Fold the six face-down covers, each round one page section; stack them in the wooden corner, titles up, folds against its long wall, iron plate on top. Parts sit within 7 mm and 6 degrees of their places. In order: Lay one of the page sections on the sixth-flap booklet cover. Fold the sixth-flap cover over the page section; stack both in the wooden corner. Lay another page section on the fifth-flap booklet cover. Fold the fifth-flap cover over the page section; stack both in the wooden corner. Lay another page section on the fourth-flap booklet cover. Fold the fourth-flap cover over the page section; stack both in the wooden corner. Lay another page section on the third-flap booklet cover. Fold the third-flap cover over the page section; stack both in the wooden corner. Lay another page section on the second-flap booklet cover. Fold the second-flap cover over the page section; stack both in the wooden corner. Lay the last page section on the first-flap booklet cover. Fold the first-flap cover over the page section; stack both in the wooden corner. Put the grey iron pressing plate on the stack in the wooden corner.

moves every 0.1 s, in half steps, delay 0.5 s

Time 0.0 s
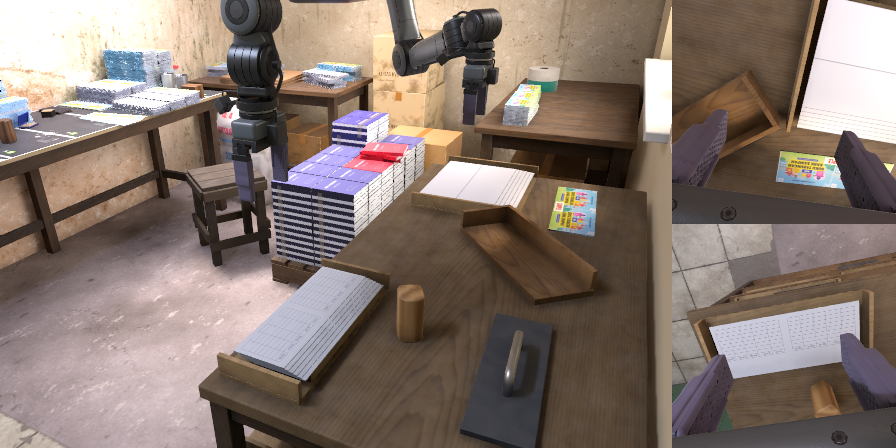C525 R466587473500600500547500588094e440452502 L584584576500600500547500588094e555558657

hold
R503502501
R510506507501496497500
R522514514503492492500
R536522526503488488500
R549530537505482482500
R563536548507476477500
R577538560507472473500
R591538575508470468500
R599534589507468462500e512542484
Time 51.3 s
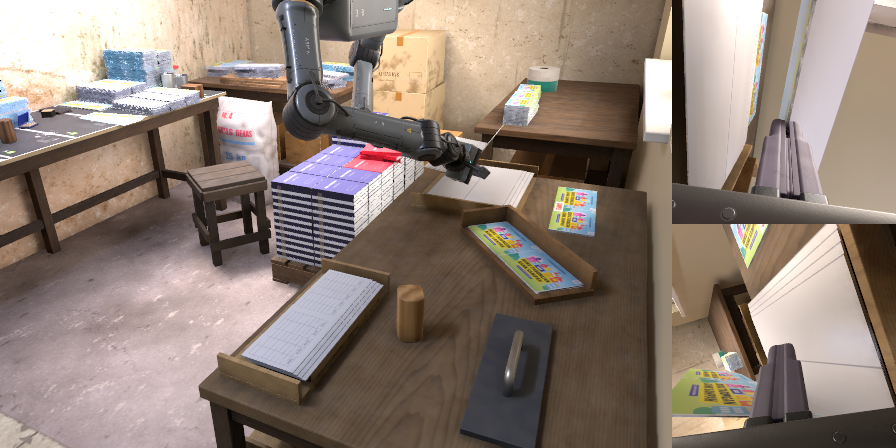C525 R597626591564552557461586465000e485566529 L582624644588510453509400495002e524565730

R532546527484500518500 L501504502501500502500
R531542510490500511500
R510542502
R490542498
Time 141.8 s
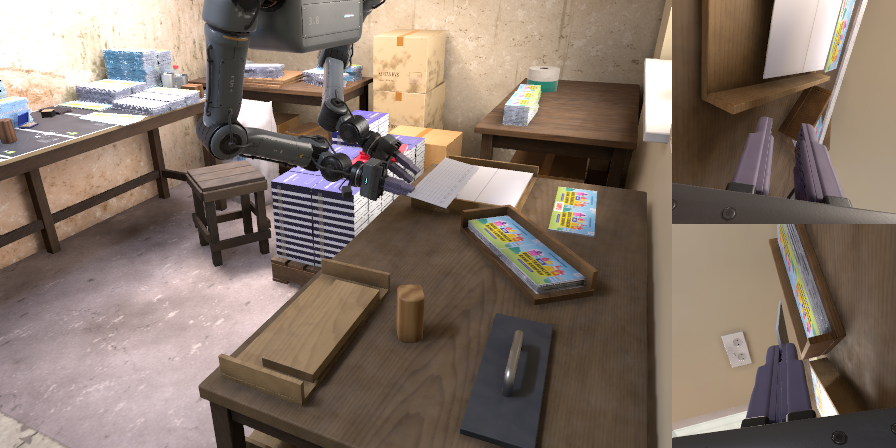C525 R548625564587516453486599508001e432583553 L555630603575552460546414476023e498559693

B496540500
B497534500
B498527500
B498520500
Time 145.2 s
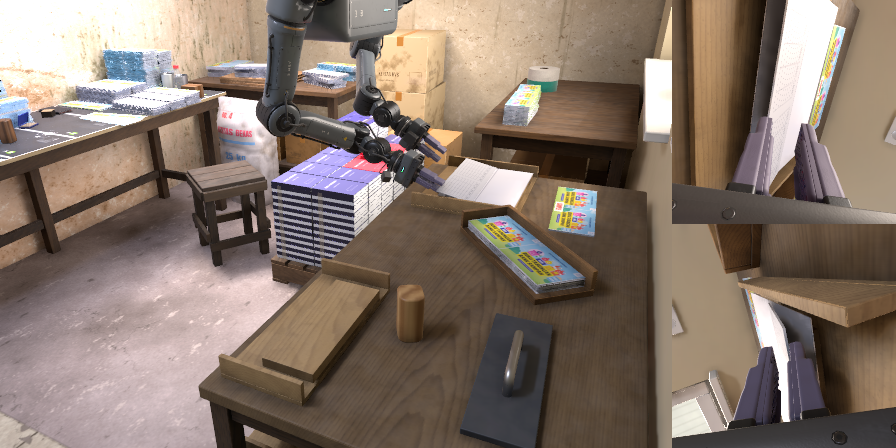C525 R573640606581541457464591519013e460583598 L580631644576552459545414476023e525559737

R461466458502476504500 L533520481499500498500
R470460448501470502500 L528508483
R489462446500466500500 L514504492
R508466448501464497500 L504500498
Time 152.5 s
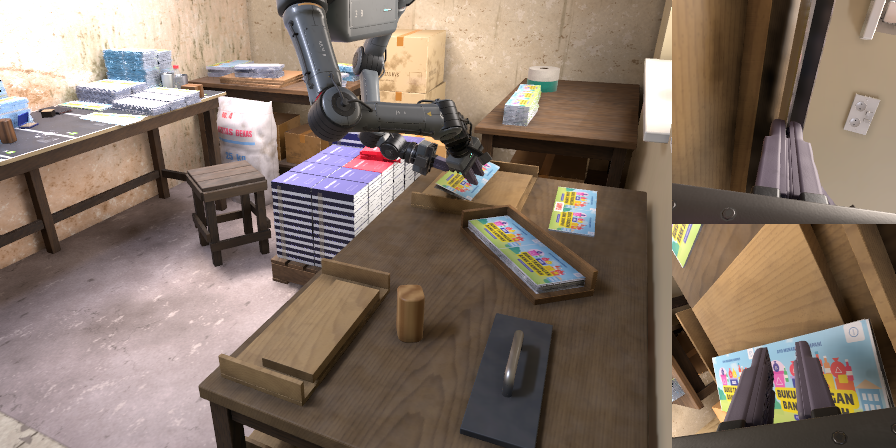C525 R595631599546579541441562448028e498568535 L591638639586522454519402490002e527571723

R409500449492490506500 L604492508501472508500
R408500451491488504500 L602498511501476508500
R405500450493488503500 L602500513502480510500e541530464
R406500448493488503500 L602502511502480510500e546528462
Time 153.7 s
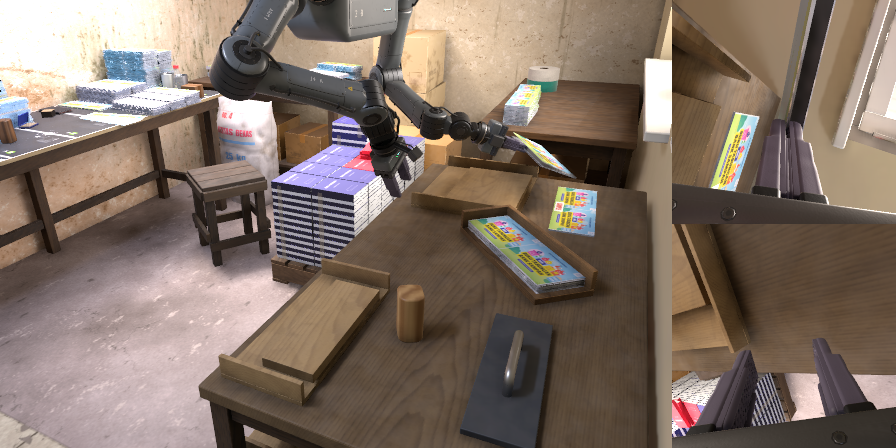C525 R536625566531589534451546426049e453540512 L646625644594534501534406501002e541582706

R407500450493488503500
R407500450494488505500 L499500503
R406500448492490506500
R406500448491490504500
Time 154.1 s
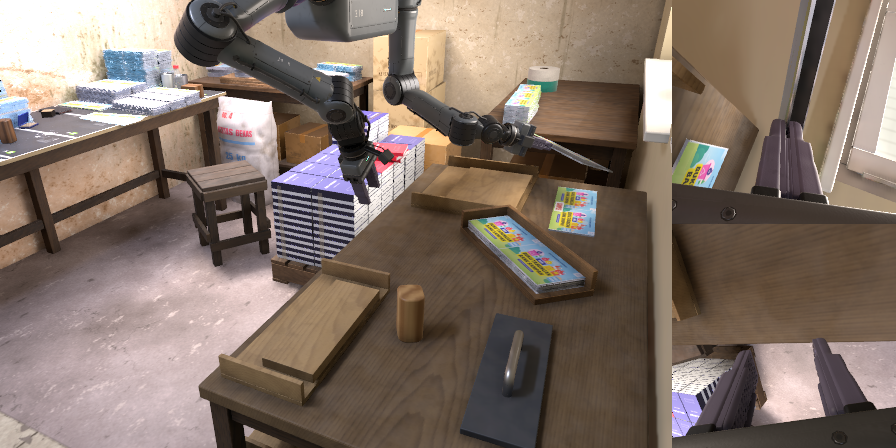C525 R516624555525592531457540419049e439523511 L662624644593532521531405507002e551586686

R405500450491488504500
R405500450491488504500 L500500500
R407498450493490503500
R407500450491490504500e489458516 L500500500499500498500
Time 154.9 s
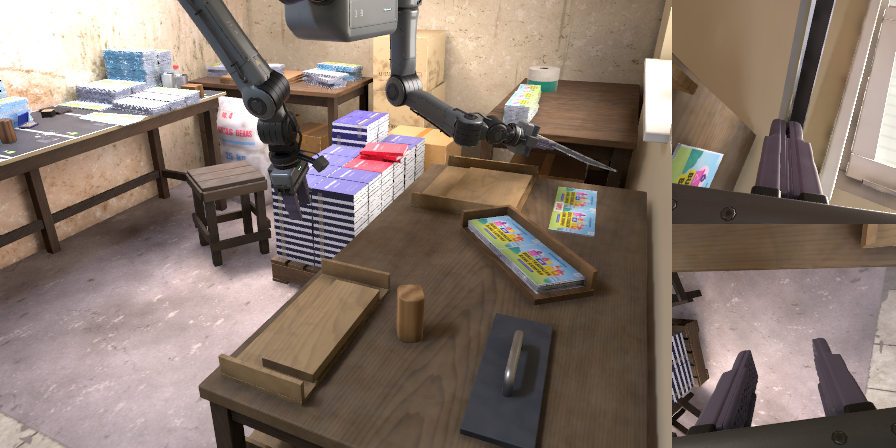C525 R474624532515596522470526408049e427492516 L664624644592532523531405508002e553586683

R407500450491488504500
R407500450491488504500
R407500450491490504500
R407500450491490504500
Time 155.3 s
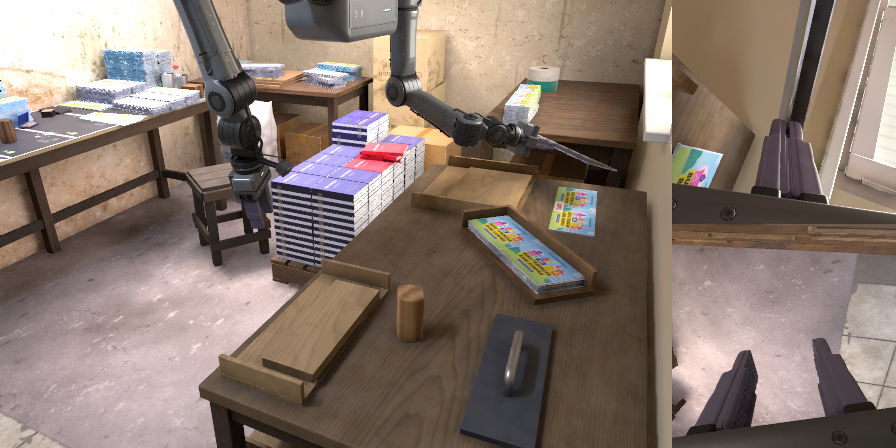C525 R454624520511598517478519404049e426484519 L664624644592531523530405508002e553586683

R405500450491488504500
R407500450491488504500
R408498451492490506500e494516501
R413498453494490505500
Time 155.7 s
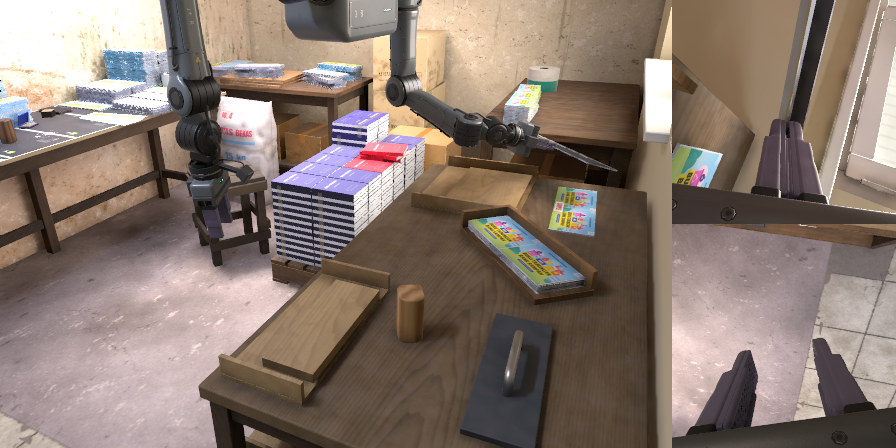C525 R433624509506599511486512402049e426481519 L664624644592531523530405508002e553586683

R424500457493490503500
R441500467493494503500
R461500480495496502500
R480500489
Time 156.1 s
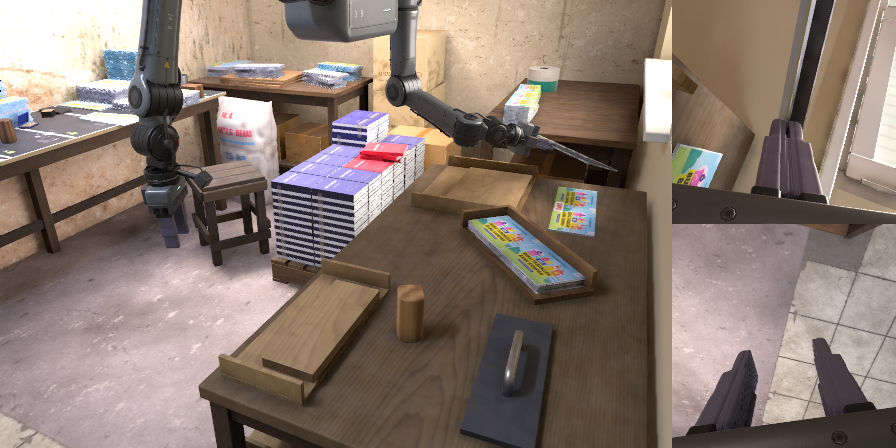C525 R412624498503600505494505400049e426482519 L664624644592531523530405508002e553586683

hold
hold
hold
hold
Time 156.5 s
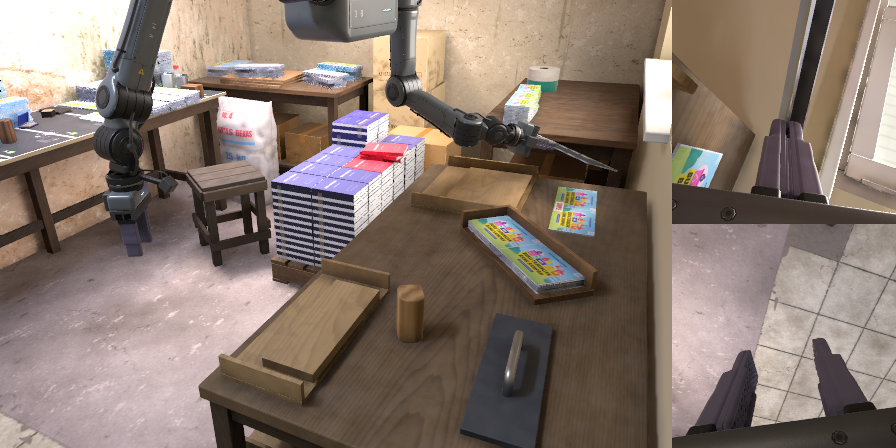C525 R397624489500600500500500400049e425487518 L664624644592531523530405508002e553586683

hold
B500496500
B501489500
B502482500
B503475500
B503468500
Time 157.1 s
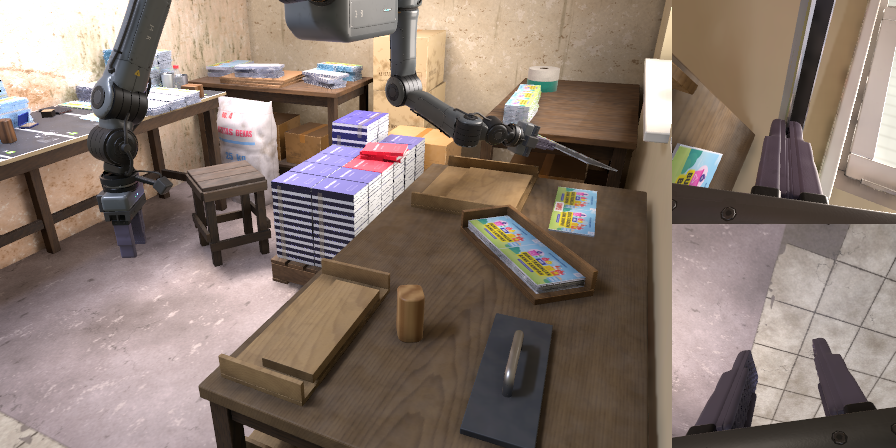C525 R395624489500600499501499400049e425488518 L664624644592531523530405508002e553586683

B503461500
B504455500
B505450500
B505445500
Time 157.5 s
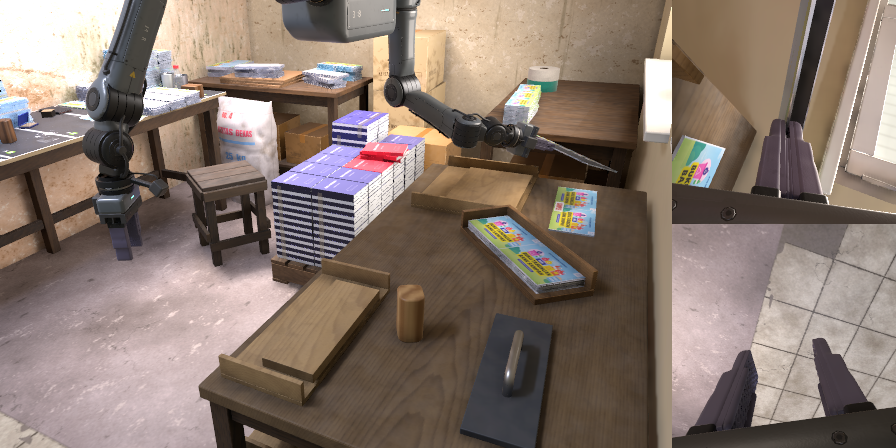C525 R393624485500600499501499400049e423488515 L662624641592531523530405508002e551586679

B505441500
B506438499
B506435499
B506432500
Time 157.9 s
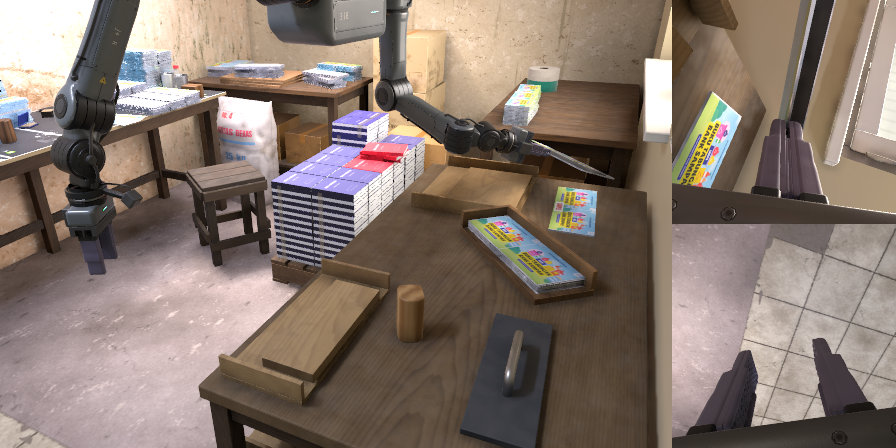C525 R384624471500600499501499400049e414488500 L653624627592531523530405508002e542586665

B507430500
B507430500
B507431500
B506432500
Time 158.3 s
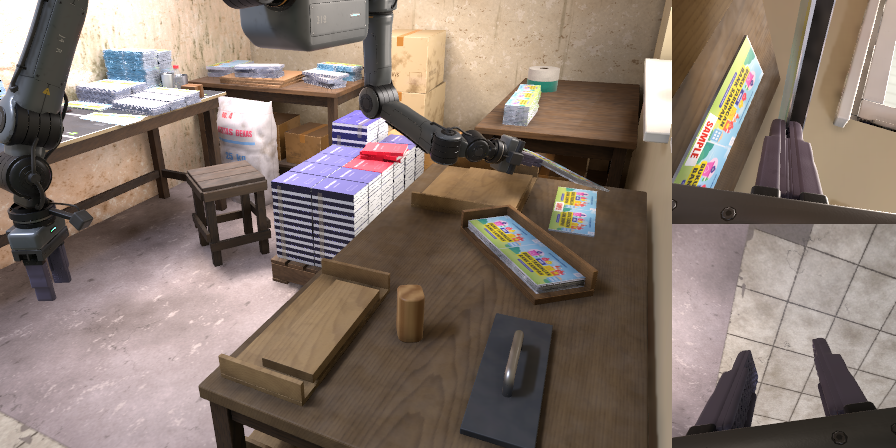C525 R370624449500600499500499400049e400488478 L639624604592531523530405508002e529586643

B506433500
B506435500
B506439500
B505443500
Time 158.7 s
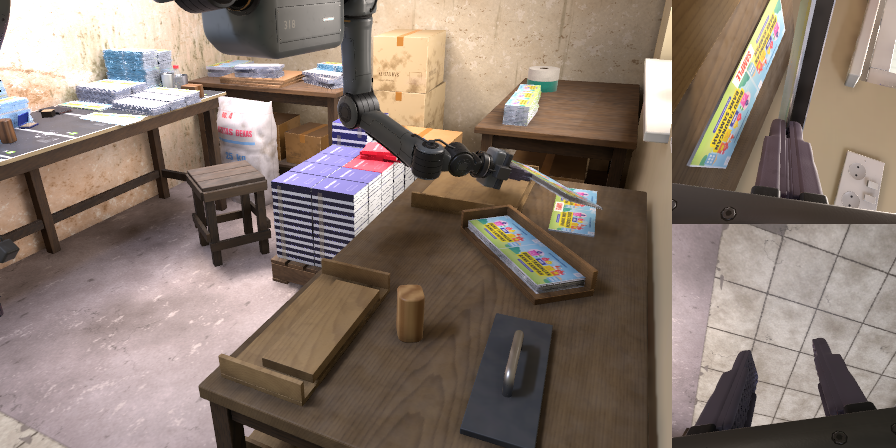C525 R354623422500600499500499400049e384488452 L623624577592531522530405508002e512586617

B505447500
B505452500
B504458499
B503464499
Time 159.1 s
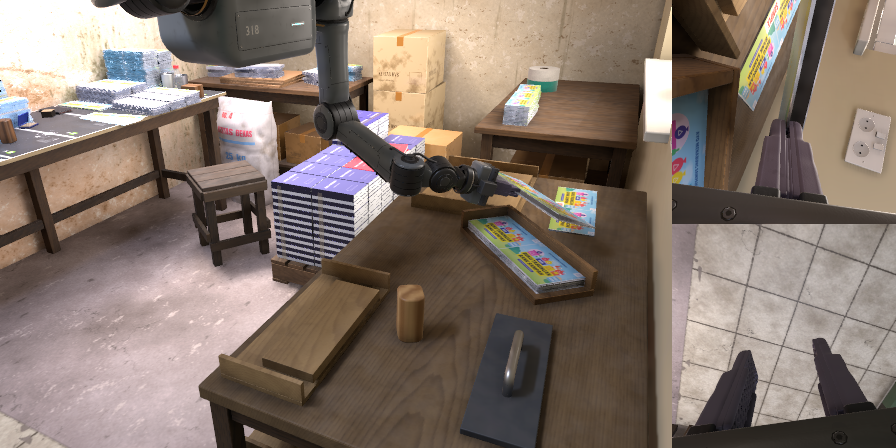C525 R338623397500600499500499400049e368488426 L607624552592531523530405508002e496586591

B502471500
B502478500
B502485500
B501492500
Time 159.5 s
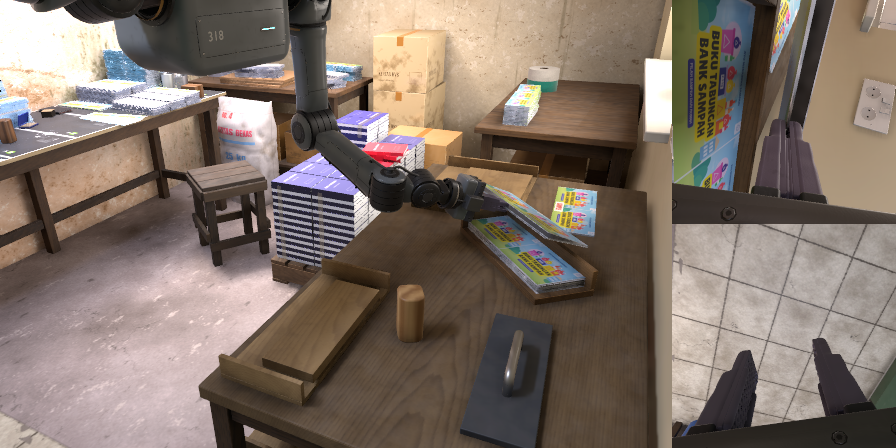C525 R325623376500600499500499400049e356488406 L594624531592531523530405508002e484586571

hold
hold
hold
hold
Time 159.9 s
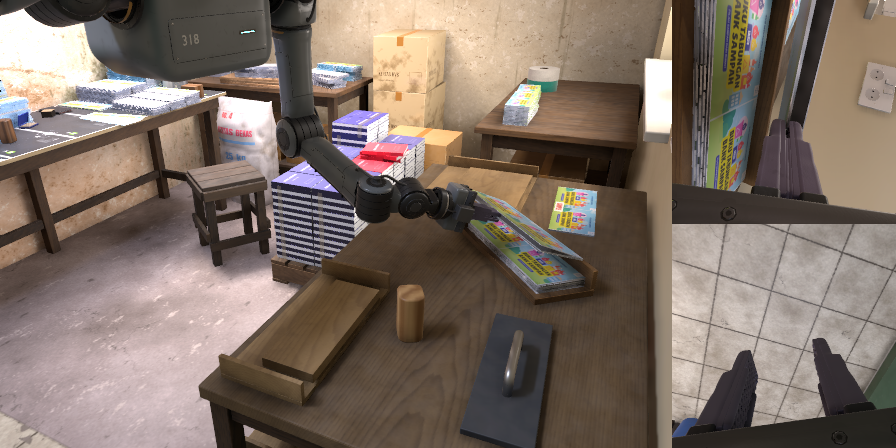C525 R318623365500600499500499400049e348488395 L587624520592531522530405508002e477586559

hold
hold
hold
L509514509501498502500
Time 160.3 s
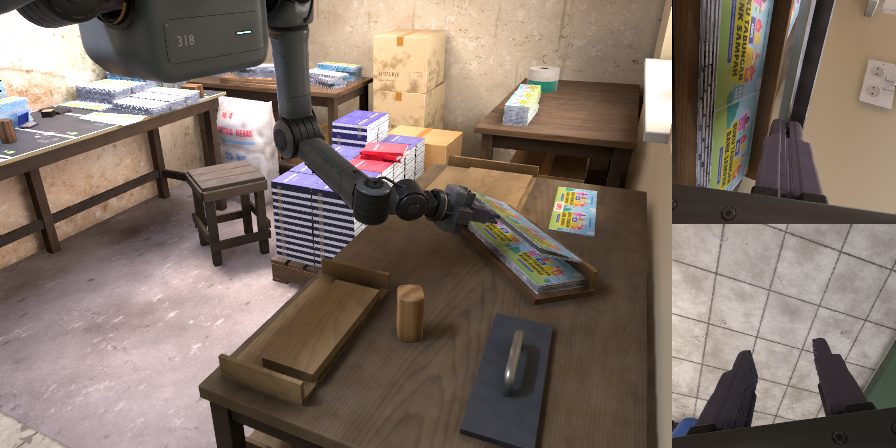C525 R317624364500600499500499400049e347488393 L586624518592531523530405508002e476586557

L516528517
L520536520501500502500
L519538518499500503500
L517532514
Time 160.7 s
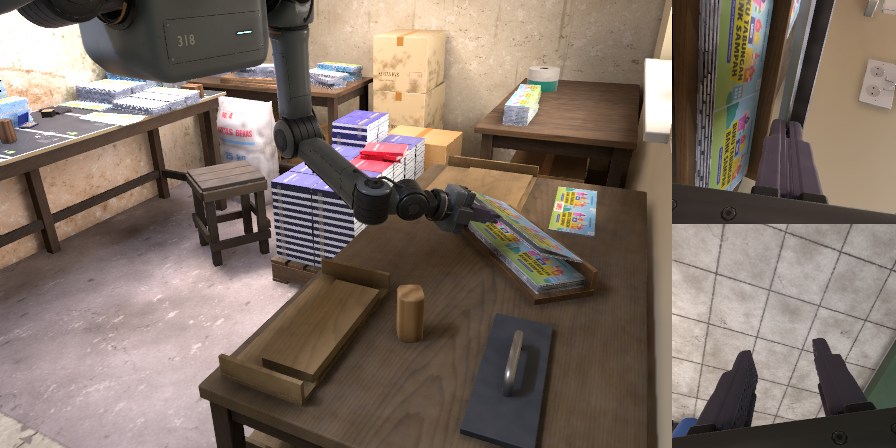C525 R317624363500600499500499400049e347488393 L586624518592531522530405508002e476586557

L513522509501500502512
L505512506
hold
hold
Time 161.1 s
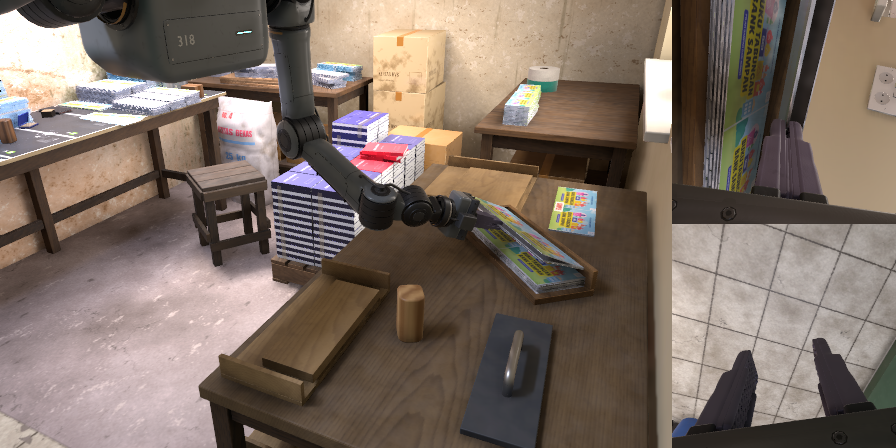C525 R317624363500600499500499400049e347488393 L589631522592532523531405508002e478586557

L500500500
hold
hold
hold
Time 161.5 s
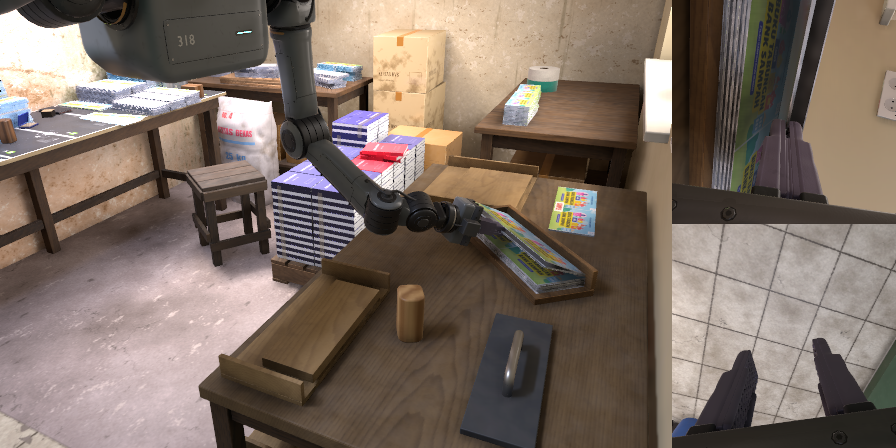C525 R317624363500600499500499400049e347488393 L592635524591533524532406508002e480586557

L500500500498500501500
L502506499498500510500
L503512501496500520500
L503514501493500527500
L500516500491500533500
L497512499492500530500
L492508497495500524500
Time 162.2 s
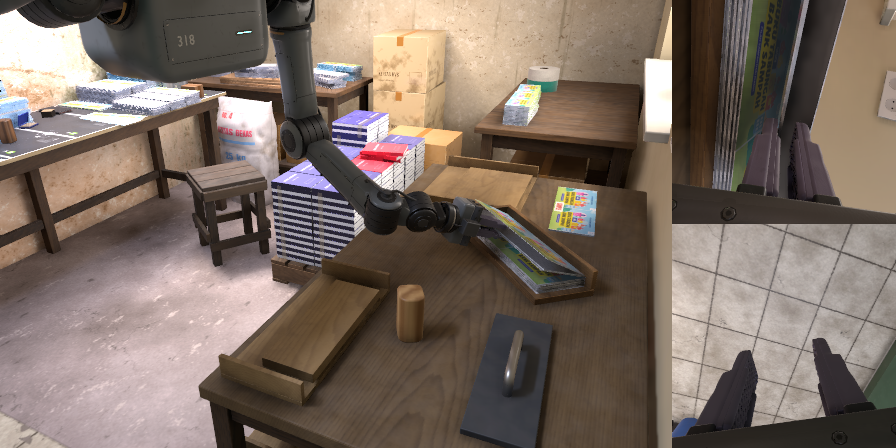C525 R317624363500600499500499400049e347488393 L591635524591534523533406508014e480586557

L480504496498500514500
L469498494498500505509
L464482494
L469460494500500500537
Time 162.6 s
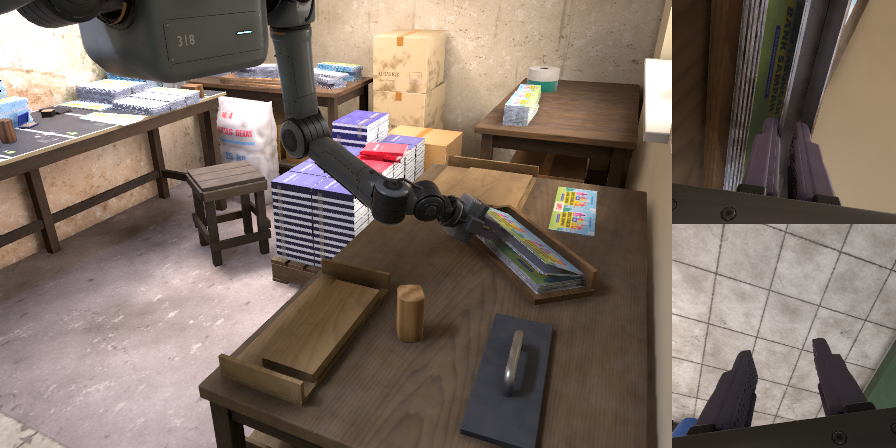C525 R317624363500600499500499400049e347488393 L592638524583552521550415513014e480586558

L477436497502502499500
L484422503501504497500
L492438512499508498500
L499464518500512500500
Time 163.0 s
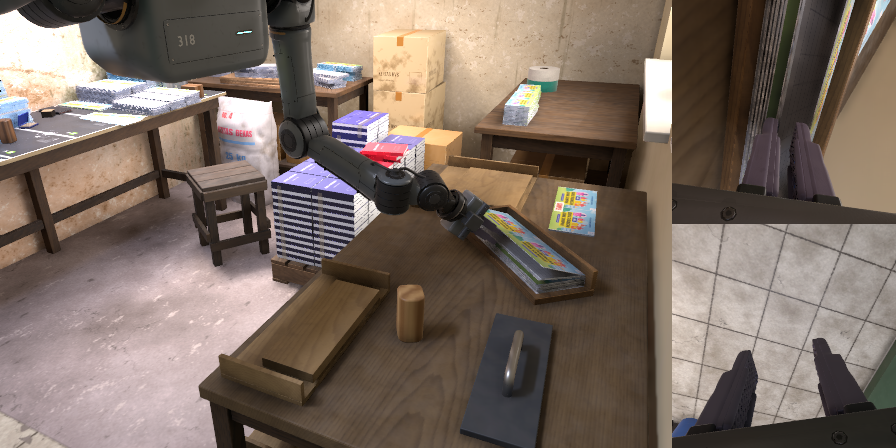C525 R317624363500600499500499400049e347488393 L588639523576562520560421515014e478586559

L502484514502508499500
hold
hold
hold
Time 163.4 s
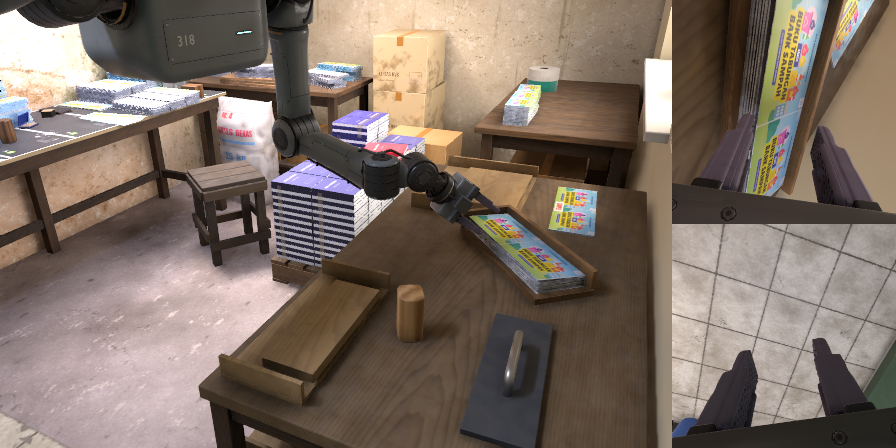C525 R317624363500600499500499400049e347488393 L582628522577562519560421514051e474586561

hold
hold
L501500502
hold
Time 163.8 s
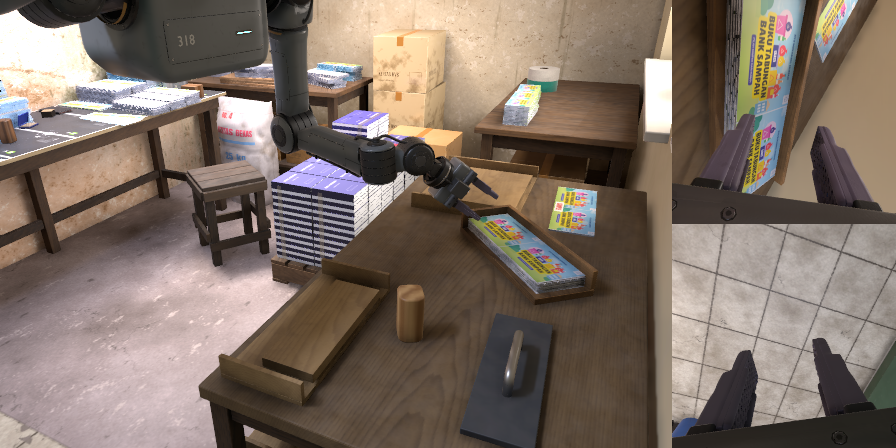C525 R317624364500600499500499400049e347488393 L582621525578561514560421510051e473586567

L501500502
hold
hold
B501501502
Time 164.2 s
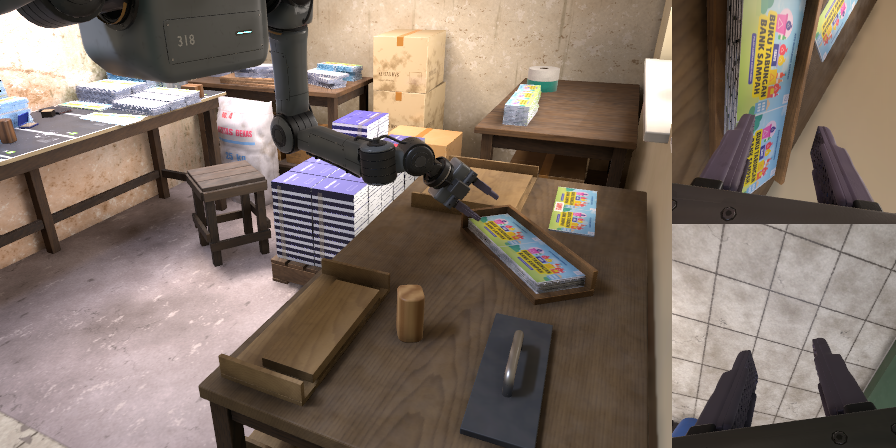C525 R317624363500600499500499400049e347488393 L582621525578561514560421510051e473586567

B502504508
B504509516
B507514525
B510518534
B512522542
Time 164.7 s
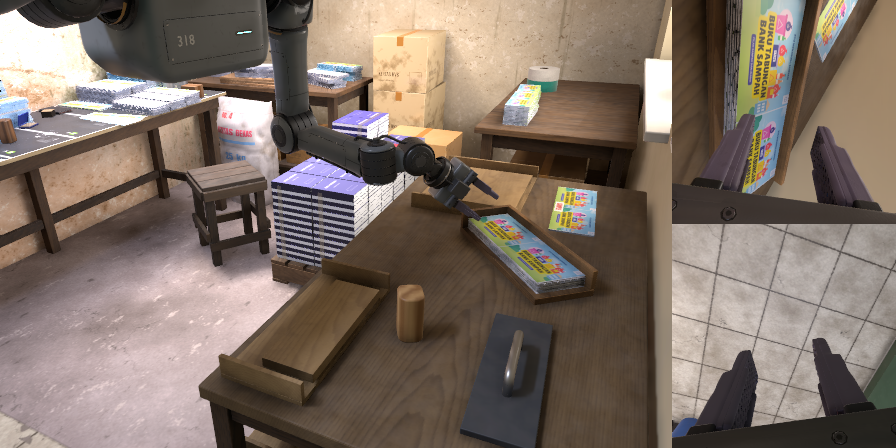C525 R317624363500600499500499400049e347488393 L582621525578561514560421510051e473586567

B513526549
B515529555
B516532561
B518536567
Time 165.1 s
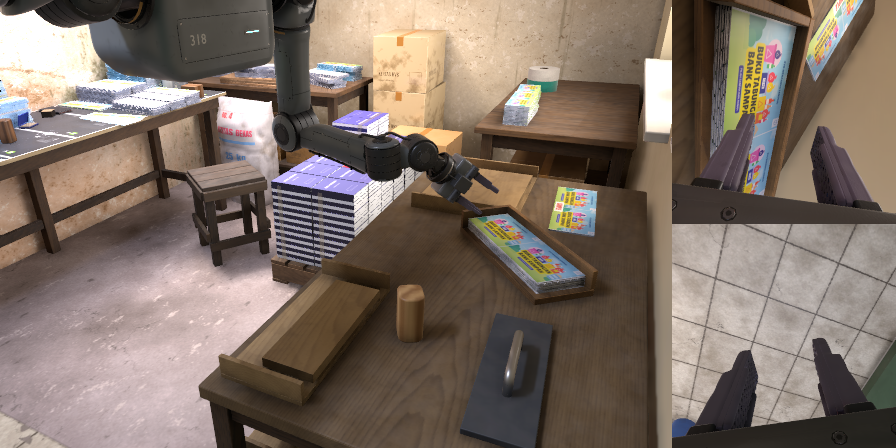C525 R330623359500600499506499400049e356488391 L585621536577561519559421514051e474586571

B519538571
B519540575
L501500502 B520542578
B520543579
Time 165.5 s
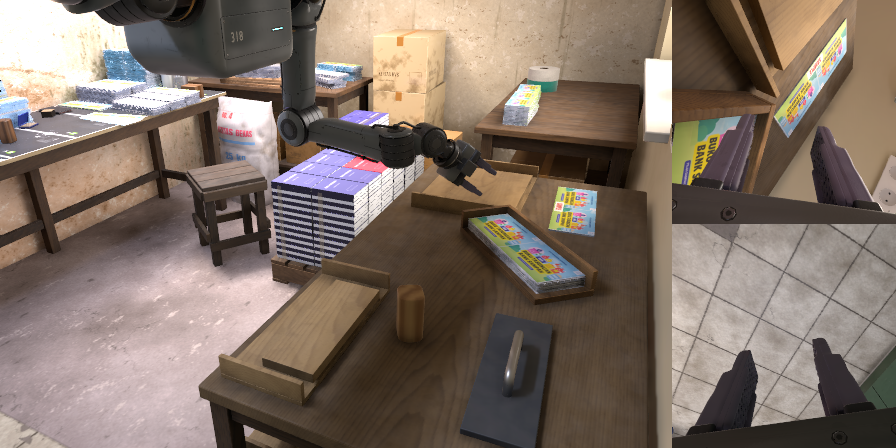C525 R368624352500600499522499402049e386488387 L592621567573561531556421523051e477586582

B520543580
B520542580
B520542579
B520541577
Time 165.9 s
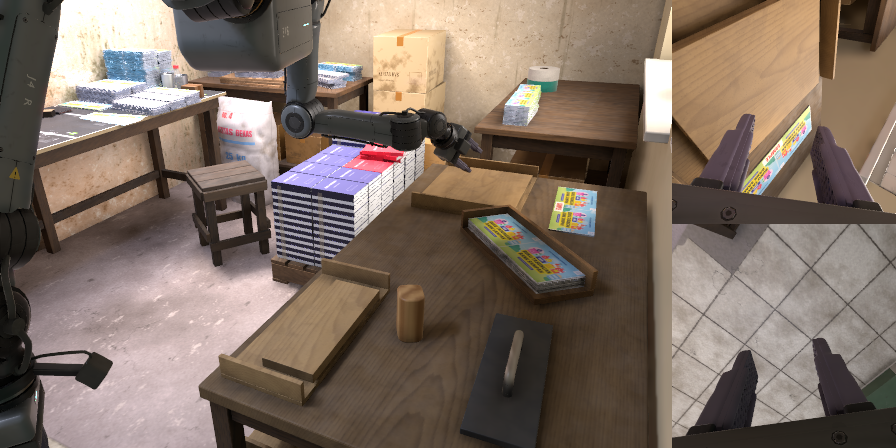C525 R423623351500600499543499410049e431488390 L593621611564561546550421535051e477586600

B520540575
B518538571
B517535566
B516532560
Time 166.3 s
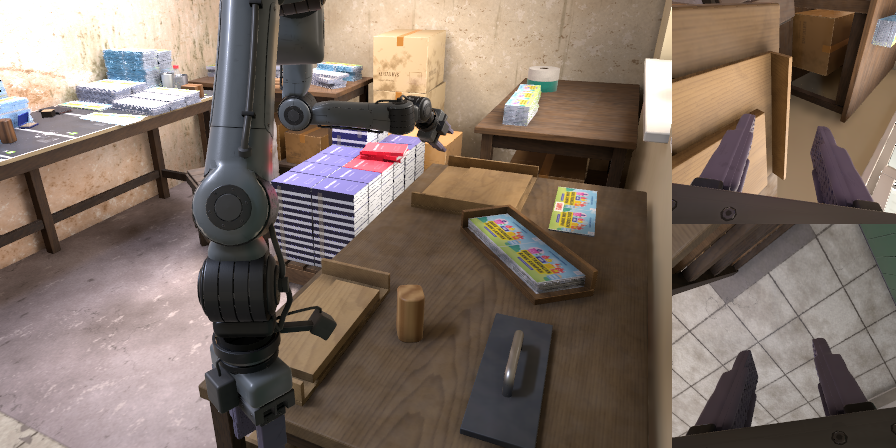C525 R481624365500600499564499423049e479488404 L582621659551561561540421546051e472586619

B515529554
B513525548
B511521540
B509517532
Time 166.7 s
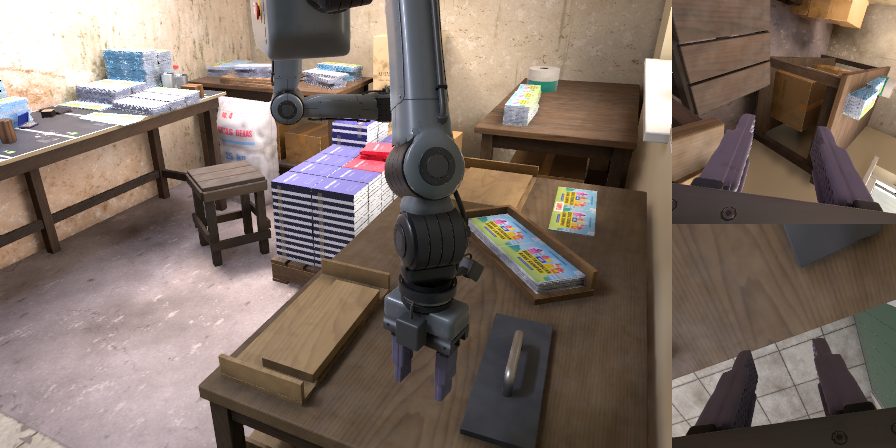C525 R530624390500600500580499440049e520488429 L562621699536561571528421554051e464586636

B506512524
B504508516
hold
hold
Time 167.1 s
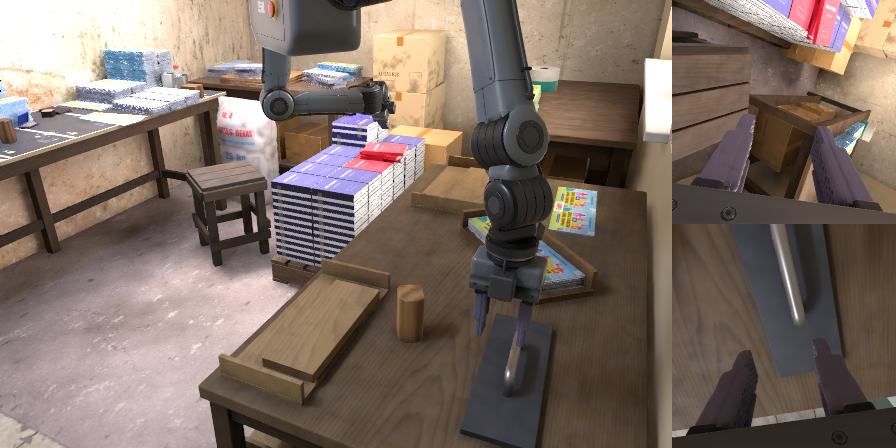C525 R561624415500600500588499453049e546488452 L542621725524561576519421558051e455586647

hold
hold
hold
hold
